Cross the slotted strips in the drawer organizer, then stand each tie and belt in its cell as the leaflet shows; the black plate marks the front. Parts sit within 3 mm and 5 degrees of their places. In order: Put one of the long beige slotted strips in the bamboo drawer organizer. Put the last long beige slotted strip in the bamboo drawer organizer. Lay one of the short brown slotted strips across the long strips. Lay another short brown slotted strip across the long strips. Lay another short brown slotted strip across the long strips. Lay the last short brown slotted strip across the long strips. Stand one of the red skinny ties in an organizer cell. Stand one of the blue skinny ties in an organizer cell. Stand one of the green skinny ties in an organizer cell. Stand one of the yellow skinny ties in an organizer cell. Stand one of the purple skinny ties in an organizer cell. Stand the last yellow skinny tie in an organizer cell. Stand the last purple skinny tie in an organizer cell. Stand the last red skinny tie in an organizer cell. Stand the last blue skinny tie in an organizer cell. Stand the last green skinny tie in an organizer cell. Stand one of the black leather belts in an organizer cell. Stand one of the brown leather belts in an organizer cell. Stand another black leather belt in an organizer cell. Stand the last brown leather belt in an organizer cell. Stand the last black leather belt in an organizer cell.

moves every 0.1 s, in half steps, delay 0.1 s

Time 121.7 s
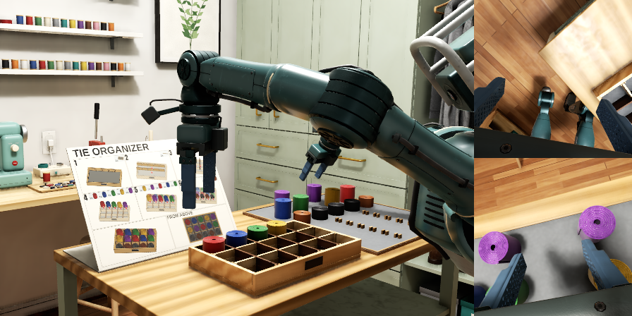C509 R561584684466586539577502564068e643545619 L484551469499600500521500598110e535509415

R530506583500520496500
R517520553500514498500
R507524525
R503520510
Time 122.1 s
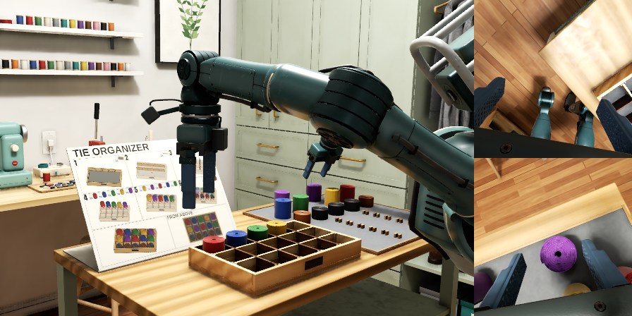C509 R566587699473587542585501553068e633548621 L484551469499600500521500598110e535509415

R500512502
hold
hold
hold
R500512498
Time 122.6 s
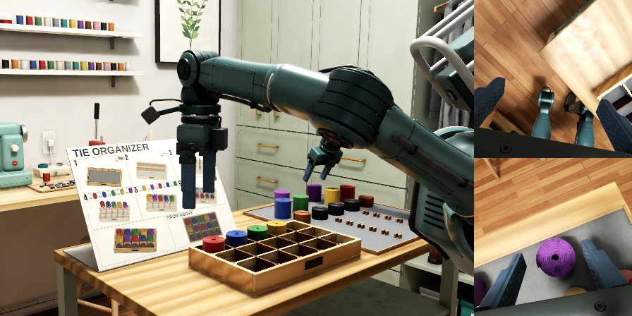C509 R567589700473586542585501553068e632549621 L484551469499600500521500598110e535509415

R502522498
R502526498
R500526500
R498524500
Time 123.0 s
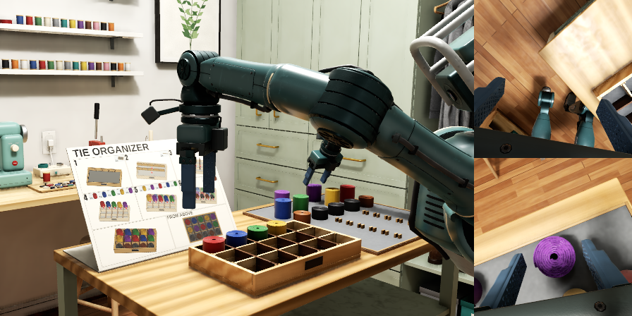C509 R567593700473586542585501553068e633549621 L484551469499600500521500598110e535509415

R500520500502500498500
R500512500
R500504500500500500500
hold
